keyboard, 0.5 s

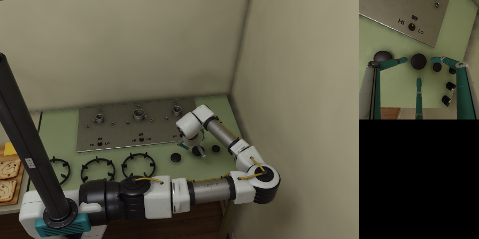R 112 1169 895, 19 92 35, 98 -19 -4, 74, tips 0 -44 199, 38 22 199, -38 22 199. Base. Camera 1227, 2 74 67, 100 -3 0

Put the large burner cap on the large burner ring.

> d8 f31 w14 k17 e3 j10
